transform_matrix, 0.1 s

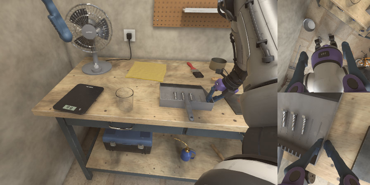R 302 -663 27, 38 5 -92, -64 -71 -30, 3. L 373 -56 408, 0 0 -100, 0 -100 0, 100. Camera 108 -55 469, 62 -50 -60, -63 -78 0
right matrix: 0.669 -0.638 0.381 0.302 -0.703 -0.710 0.046 -0.663 0.241 -0.298 -0.924 0.027; gripper: 0.003
left matrix: 1.000 0.001 0.000 0.373 0.001 -1.000 -0.001 -0.056 0.000 0.001 -1.000 0.408; gripper: 0.100

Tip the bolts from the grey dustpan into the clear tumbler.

right matrix: 0.669 -0.637 0.382 0.302 -0.703 -0.710 0.047 -0.663 0.241 -0.300 -0.923 0.027; gripper: 0.000
